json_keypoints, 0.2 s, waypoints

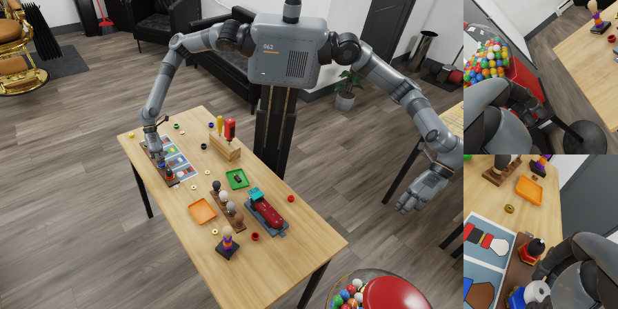R 281 -527 70, 0 0 -100, 87 49 0, 23, tips 17 27 123, 25 67 124, 6 66 124, -14 42 56. L 517 470 284, 0 0 -100, -77 64 0, 58, tips 17 -10 124, 27 -84 125, 6 -85 125, -13 -40 66. Base. Camera 1205 -6 1064, -71 -13 -69, -19 98 1
{"right": {"points": [281.7, -526.7, 190.5, 262.4, -537.5, 70.6, 299.9, -516.3, 70.4], "thumb": [16.6, 26.9, 123.2], "index": [25.3, 67.0, 124.3], "middle": [5.6, 65.9, 124.3], "ring": [-13.5, 42.5, 56.5]}, "left": {"points": [517.3, 470.4, 404.1, 487.2, 495.0, 284.0, 547.3, 445.1, 284.1], "thumb": [16.6, -9.5, 124.0], "index": [26.9, -83.7, 124.8], "middle": [5.6, -84.6, 124.8], "ring": [-13.1, -39.9, 66.2]}, "base": [0.0, 0.0, 0.000]}

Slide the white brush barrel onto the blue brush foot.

{"right": {"points": [281.6, -526.7, 185.4, 268.9, -533.8, 65.4, 293.6, -519.9, 65.3], "thumb": [17.8, 41.0, 119.4], "index": [24.4, 59.6, 122.7], "middle": [5.6, 58.6, 121.5], "ring": [-13.3, 41.7, 56.9]}, "left": {"points": [517.3, 470.4, 404.1, 487.3, 495.0, 284.0, 547.4, 445.1, 284.1], "thumb": [16.6, -9.6, 124.0], "index": [26.9, -83.9, 124.8], "middle": [5.6, -85.1, 124.9], "ring": [-13.3, -40.2, 65.7]}, "base": [0.1, 0.0, 0.000]}
